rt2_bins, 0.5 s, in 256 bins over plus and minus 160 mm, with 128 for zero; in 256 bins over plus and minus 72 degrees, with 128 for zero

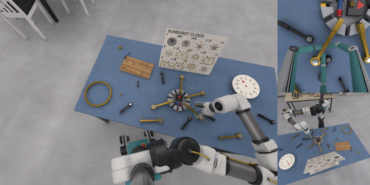R 232 -456 856, 8 5 -100, 57 -83 0, 18, tips 0 -11 197, 15 8 199, -16 8 199. Base. Camera 133 -23 1755, 35 -7 -93, -22 -98 -1

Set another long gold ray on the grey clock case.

0 127 127 127 128 128 128 251 128 128 128 128 128 128 128 128 128 128 128 128
